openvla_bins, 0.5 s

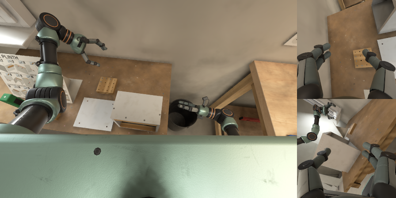R 187 36 713, -94 -25 21, 24 -8 97, 80, tips 0 -49 146, 12 48 147, -12 48 146. L -264 -236 675, 62 27 74, -28 95 -11, 80, tips 0 49 145, 12 -47 147, -12 -48 147. Base. Camera 773, 0 -42 -91

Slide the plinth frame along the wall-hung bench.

111 140 122 109 119 137 162 128 128 128 128 128 128 128 128 128 138 185 133 182 152 121 162 128 128 128 128 128 128 128 128 128 128 128 128
